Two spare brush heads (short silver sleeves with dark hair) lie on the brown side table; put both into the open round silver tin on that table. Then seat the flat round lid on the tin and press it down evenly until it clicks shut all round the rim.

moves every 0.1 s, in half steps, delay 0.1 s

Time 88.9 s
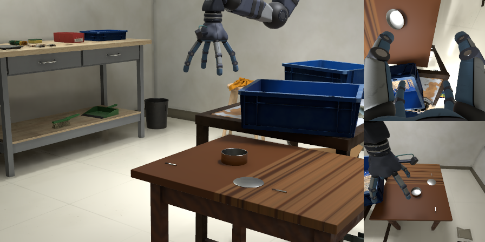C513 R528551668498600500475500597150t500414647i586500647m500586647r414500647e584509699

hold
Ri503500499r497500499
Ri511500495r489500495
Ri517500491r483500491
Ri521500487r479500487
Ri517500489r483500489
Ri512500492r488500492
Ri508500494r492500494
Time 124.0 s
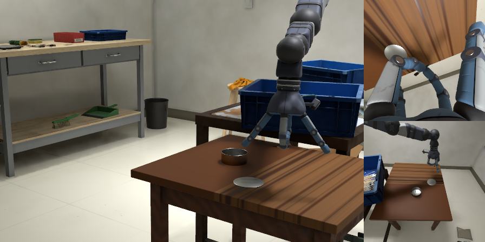C513 R568589564496599488468488406000t500492632i605500637m500507633r399500640e595512632

R500458500e500458500
R500458500e500458500
R500458500e500460500
R500460500e500460500
R500462500e500460500
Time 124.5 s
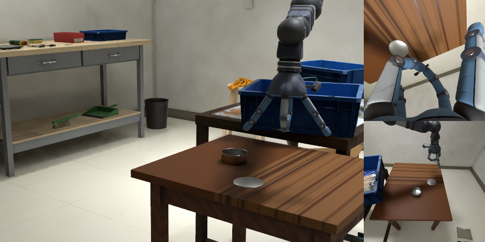C513 R568577563496599488468488406000t500492632i604500638m500507633r401500641e595501632

R500466500e499456498
R500472500e498444492
R500484500e499460494
Re499486498
R501500502
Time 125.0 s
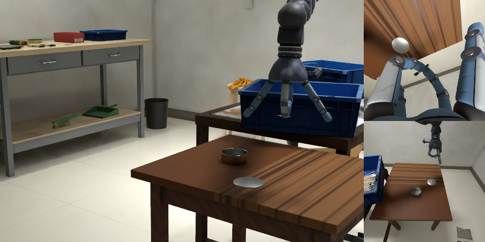C513 R568569563495599488468487406000t500492632i604500638m500507633r401500641e594488631

hold
hold
hold
R493504494495500503500t500505496
R487514491489500505500t500507494m500492494
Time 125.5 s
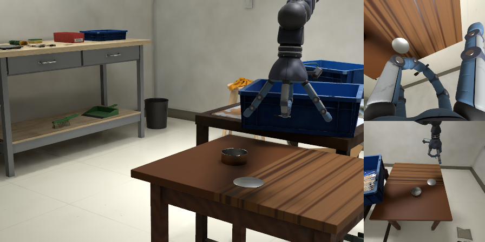C513 R568569564496599488468488406000t500492632i604500638m500507633r401500641e594489631

R478532495482498509500t500509493i499500501m500489492r496500497
R470542497473498513500i498500501r497500498
R470548507469498515500i497500502r498500498
R473544513467498515500
R475540516468498517500
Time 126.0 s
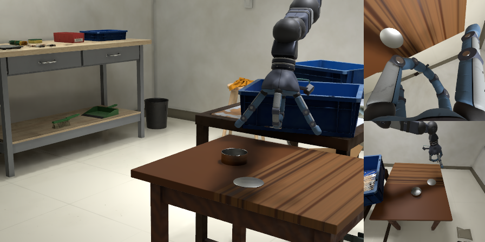C513 R561579562486593467472464411000t500492632i599500641m500507633r402500642e597512646

R477538522468498517500
R480534527467498520500
R480532534468500522500
R482530542470502521500
R482528551470502521500
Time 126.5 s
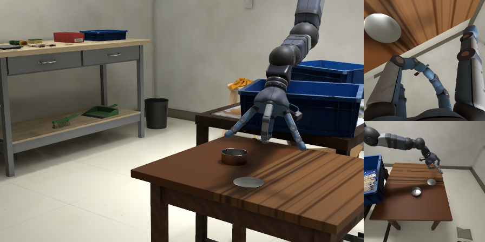C513 R555588569471576442482436425000t500492632i599500641m500507633r404500643e603529667

R482528570477502522500
R482530584489502519500
R482530584504502509500
R482526579520504500500
R484522569527504492500
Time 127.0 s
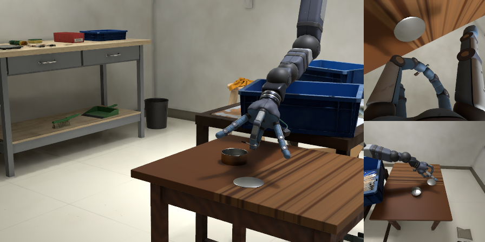C513 R550596590460566436490428431000t500492632i599500641m500507633r404500643e610537685

R487522561531504485500
R489518556533504485500
R491514551534504482500
R493516550533504480500
R492514548531502481500
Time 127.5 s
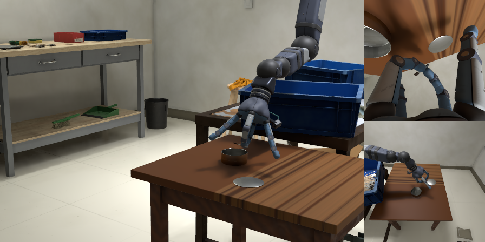C513 R547601605467584457481450416000t500492632i599500641m500507633r404500643e608537685

R493514550532502478500
R492514548531504477500
R492512548529504477500t500509492m500489493r496500497
R494510547529504477500
R494508543526502479500
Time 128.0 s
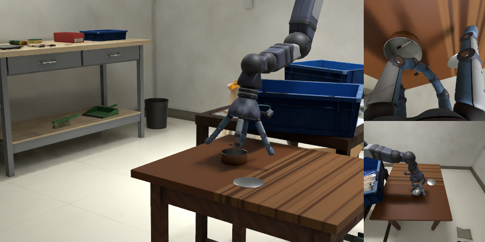C513 R546606622487598486470483406000t500492632i599500641m500507633r404500643e598532678

R495504536520502482500
R498502528514502487500
R499500516509502491500
hold
hold
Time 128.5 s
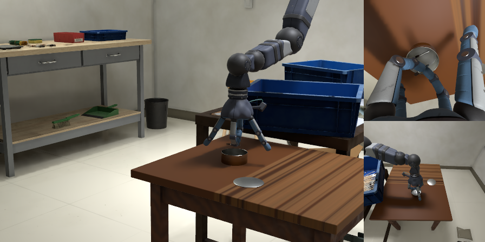C513 R545607629500600499468499405000t500492632i599500641m500507633r405500643e592529675

R500502500
hold
hold
R501508502t500508493m499491495
R501518502t500507494m499493496
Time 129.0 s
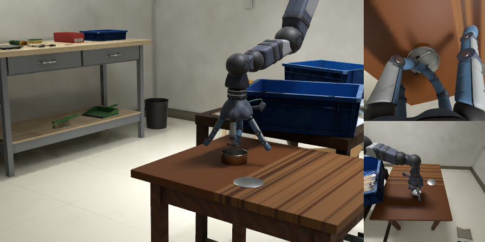C513 R545607629500600500467500405000t500492632i599500641m500507633r405500643e592529675

R500524500t500506494m499494497
R499524498t500506495m500495498
R500518500t500505495m500496498
R501512502t500502499i504500497m500498498r495500497
Rt500499501i505500497m500501499r489500493
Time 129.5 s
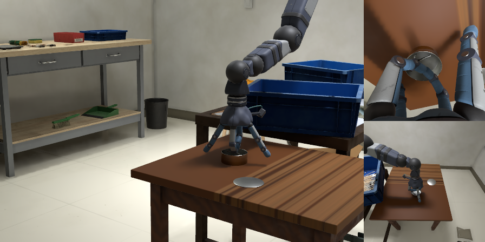C513 R545612629500600500467500405000t500494630i599500641m500506633r405500643e591528673

Rt500495503i511500492m500503500r490500493
Rt500492502i510500493m500506499r487500491
Rt500491502i506500495m500507500r492500494
Ri505500496m500506500
Rt500498500i506500495
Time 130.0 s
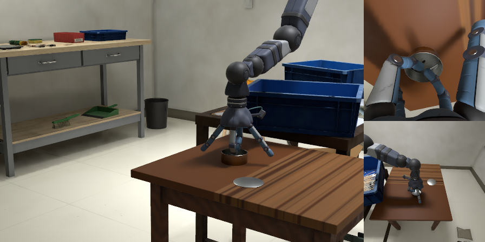C513 R545613630500600500467500405011t500486632i608500635m500512633r392500635e591528673

Rr496500496
Rr496500496
R500496500
R500490500r493500494
R500480500
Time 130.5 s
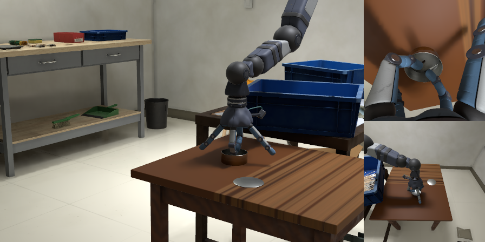C513 R545612630500600500467500405014t500485632i614500630m500515633r391500634e591528674

R500472500r496500496
R500472500r498500498
R500476500
R500486500
hold
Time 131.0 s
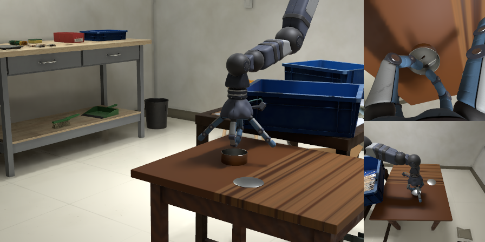C513 R545606630500600500467500405014t500485632i614500630m500515633r386500629e592529675

hold
Rt500500501
Rt500492507i497500502m500509506r504500503
Rt500471516i488500509m500530516r513500510
Rt500449516i479500514m500555516r522500515
Rt500442507i477500513m500557508r524500514
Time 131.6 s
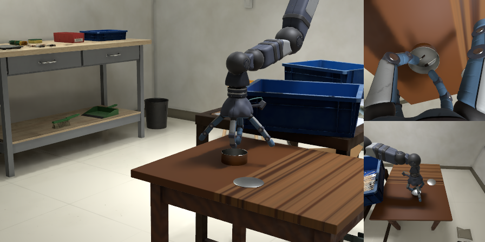C513 R545606630500600500467500405048t500467645i607500635m500532644r392500635e592529675

Ri482500509m500540499r518500509
Rt500477496m500524495
Rm500511497
hold
Rt500498499
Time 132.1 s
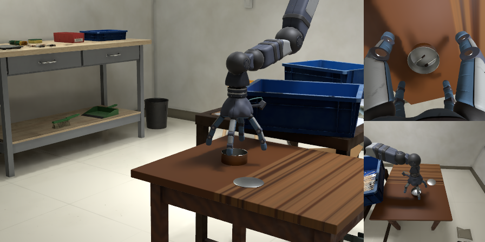C513 R545606630500600500467500405150t500415647i586501646m500585647r413500646e592529675

R499498498t500506500i498499500m500498500r503500501
R498494492494500505500t500510500i494499500m500494500r507500500
R495488480488498512500t500512500i491500500m500491500r510500500
R496476469477498522500t500510500i490500500m500490500r511500500
R493464452468500531500t500507500i490500500m500490500r510500500
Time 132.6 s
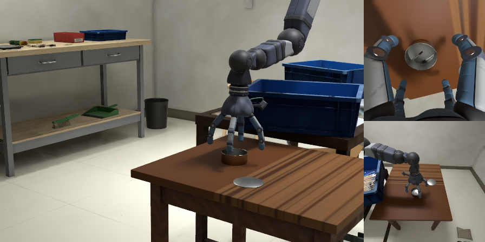C513 R544602625491599490469488406134t500427647i577500647m500576647r424500647e597532678

R494462450463500533500t500505500i490500500m500490500r510500500
R492462446459498535500t500504500i489500500m500489500r511500500
R492466446457498536500t500504500i489500500m500489500r511500500
R493470443456498534500t500506500i488500500m500489500r512500500
R495468438455498530500t500507500i488500500m500489500r512500500
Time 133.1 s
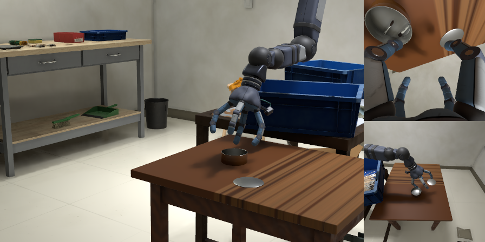C513 R541593611464584459479450416112t500434647i563500647m500562647r438500647e607537686

R497468433457496527500t500508500i490500500m500490500r505500500
R497468419475496512500t500508500i495500500m500496500r505500500
R495468410497496493500t500508500i497500500m500496500r504500500
R495470418518498478500t500498500m500499500r501500500
R502476444534500469500t500501499i492500499m500492499r508500499
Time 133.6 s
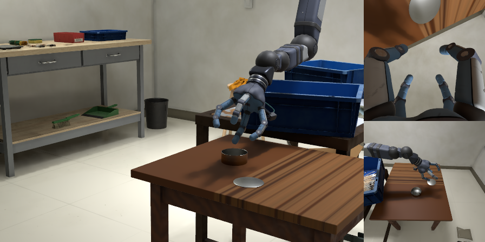C513 R540583588460573445484435426091t500445647i552500647m500552647r448500647e603533677

R511474462541500465500t500501500i499500500m500499500r501500500
R512470470544500466500t500505500
R515468480545500468500t500501500i502500500m500502500r499500500
R520464486545500470500t500503500i495500500m500495500r505500500
R522462496543500473500t500501500i501500500m500501500r499500500
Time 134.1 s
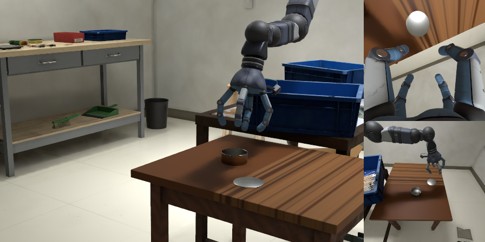C513 R544576581486597479470476408086t500447647i549500646m500549647r451500646e589512650

R522462501535502477500t500502500i499500500m500499500r501500500
R519470507525500484500t500502500i503500500m500503500r497500500
R512478507517500490500
R510490506
hold
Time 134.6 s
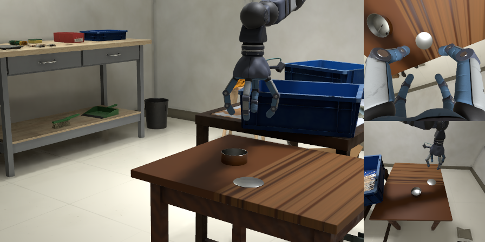C513 R549569582499600500468499405084t500449647i550500647m500550647r450500646e583494639

hold
hold
hold
R498506501e497502499
R498518501e497512499
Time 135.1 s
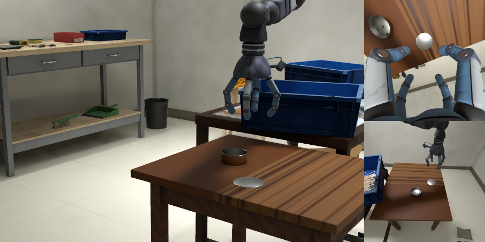C513 R549569582500600500468500405085t500450647i550500647m500550647r450500646e583493638

R500528500e498528501
R502538499e500536500
R500548500e496532497
R500548500e496528495
R500540500e497532499
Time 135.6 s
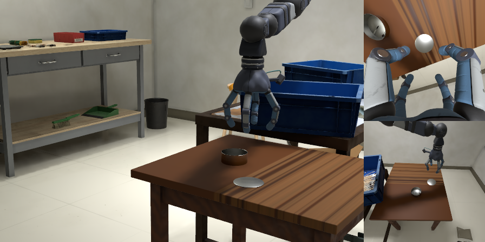C513 R549580582500600500468500405085t500450647i550500647m500550647r450500646e583500638

R499536498e499534498
R500538500e499536498
R500536500e500536500
R500532500e500538500
R500534500e499536498
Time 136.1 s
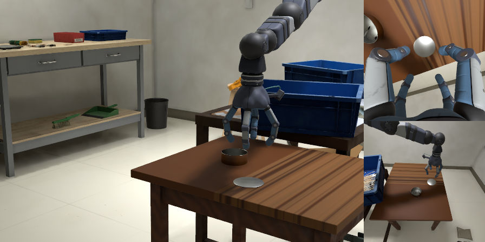C513 R549591582500600500468500405085t500450647i550500647m500550647r450500646e583511638

R500534500e500536500
R500532500e500536500
R500534500e498534501
R500534500e497534499
R499534498e499534498
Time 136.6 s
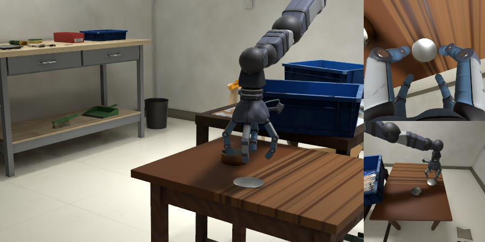C513 R549599582500600500468500405085t500450647i550500647m500550647r450500646e583519638

R500538500e499536498
R500536500e500536500
R500534500e500536500
R500534500e500538500
R500534500e500536500
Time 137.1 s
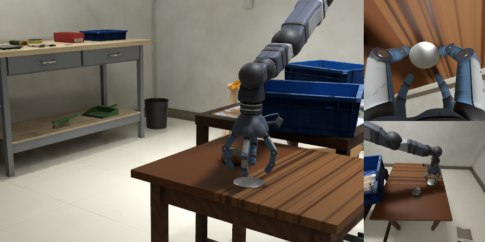C513 R549610582500600500468500405085t500450647i550500647m500550647r450500646e583531638

R500530500e501540502
R500518500e502542504
Re502526504
R500502500
hold
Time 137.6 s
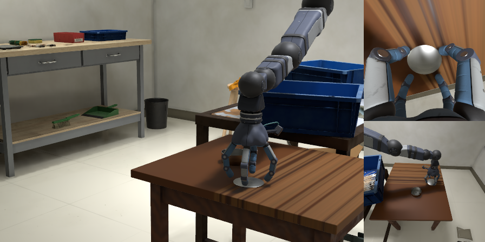C513 R549614582500600500468500405085t500450647i550500647m500550647r450500646e583539639

hold
hold
R500504500
R500508500
R500510500
R500510500
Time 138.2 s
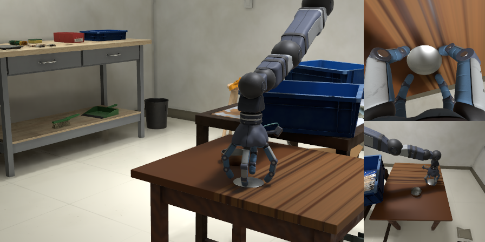C513 R549615582500600500468500405085t500450647i550500647m500550647r450500646e583537638

R498508501e490486494
R498506501e492486493
Re496492495
Re497498499
Re499500498
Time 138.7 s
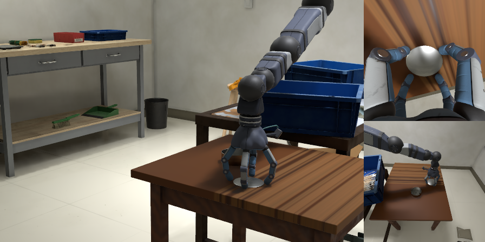C513 R549617582500600500468500405084t500450647i551499646m500550647r450500646e582534637

R501504502502500499500t500502500i498501500m500499500r502500500e500498500
Rt500505500i495501500m500495500r505500500e500500500
Rt500509500i491501500m500491500r509500500
Rt500510500i489500500m499489500r511500500
Rt500511500i488500500m500488500r512500500
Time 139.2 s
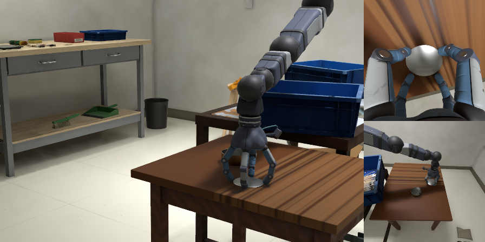C513 R548617582500600500468500405073t500456647i546500646m500545647r455500646e582534637

Rt500511500i488500500m500488500r512500500
Rt500502499i496500499m500496499r503500499
Rt500505497i491500497m500491497r508500497
Rt500507497i488500496m500488496r511500496
hold
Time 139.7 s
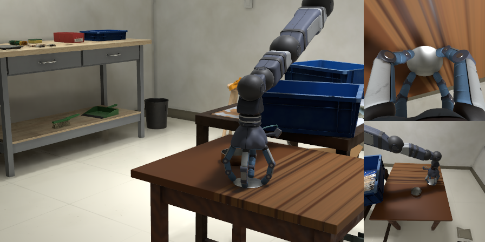C513 R548616582500600500468500405066t500460647i544500647m500543647r458500647e582534637

hold
R504504503e502498504
R504496503e501492502
R502482504500500500500e501482502
R500468500e501468502
R500458500e502468504
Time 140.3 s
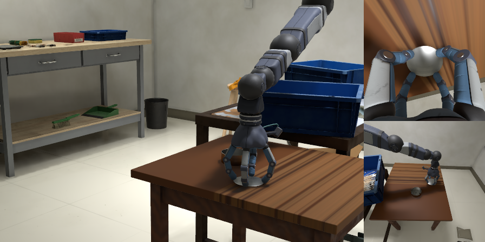C513 R549615582500600500468500405066t500460646i543500647m500543647r458500647e582532637

R501450502e503476507
R501446502e503474507
R500450500e502464504
R500456500e500458500
R500458500e499454498
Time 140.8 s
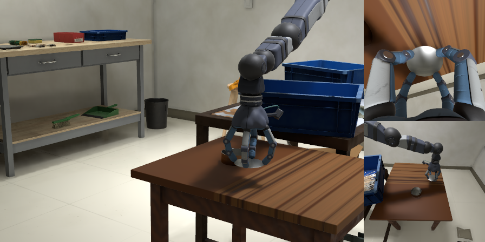C513 R549601582500600500468500405066t500460646i543500647m500543647r458500647e582523638

R500460500e499454498
R500458500e500458500
R500458500e500458500
R500458500e500458500
R500458500e500458500
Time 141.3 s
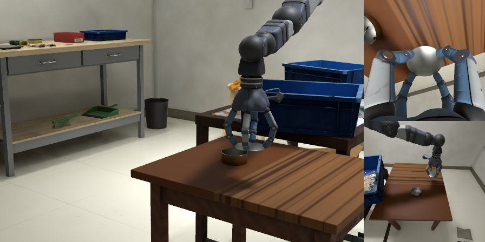C513 R549590582500600500468500405066t500460646i543500647m500543647r458500647e582511638

R500458500e500458500
R500460500e499458498
R500460500e500460500
R500460500e500460500
R500460500e500460500
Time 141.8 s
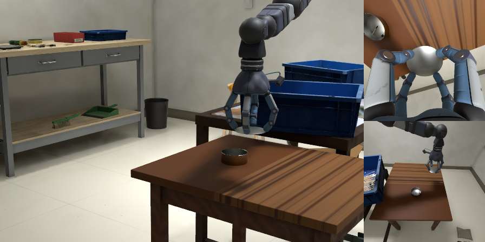C513 R549578582500600500468500405066t500460646i543500647m500543647r458500647e582499638

R500460500e499458498
R500468500e497446495
R500480500e496444491
R500490500e497470495
Re499496498
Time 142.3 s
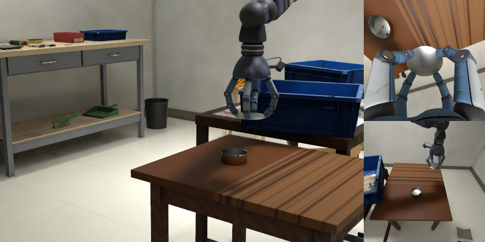C513 R549569582500600500468500405066t500460646i543500647m500543647r458500647e582485637

hold
hold
hold
R496506506
R493516514
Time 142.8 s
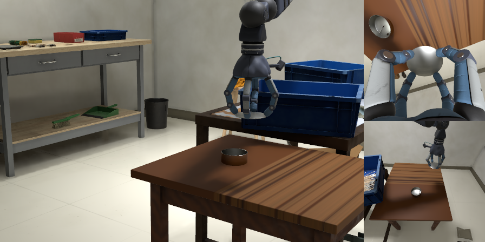C513 R549569582500600500468500405066t500460646i543500647m500543647r458500647e582486637

R488536530502498499500
R485552543504498498500
R481558553
R483562559
R486562564500498500500
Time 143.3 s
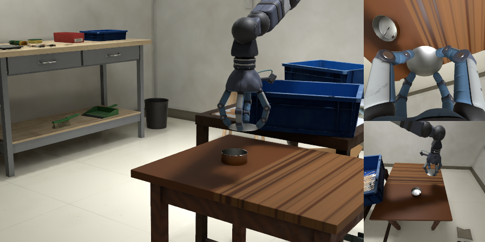C513 R545581593501600502469502405066t500460646i543500647m500543647r458500647e580493643

R485558562498498501500
R487556566496500502500
R491552570497500504500
R495544573497502504500
R498538576
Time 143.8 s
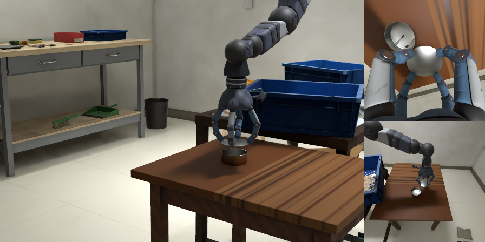C513 R542596612500600500469500405066t500460646i543500647m500543647r458500647e584513659

R501530572
R505520562502502499500
R505512544
R501506526
hold
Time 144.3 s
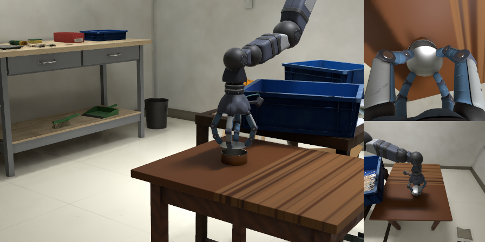C513 R543603628500600500468500405066t500460646i543500647m500543647r458500647e590524673

R501500502
hold
hold
R504502503
R504504505
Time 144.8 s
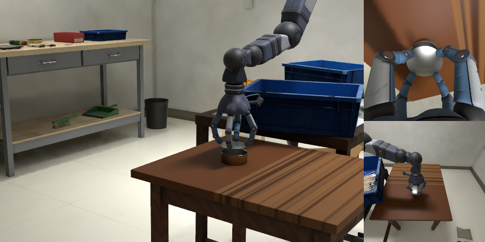C513 R543603629500600500468500405066t500460646i543500647m500543647r458500647e590525674

R506510504
R503512501
R503512501
R500512500
R500512500
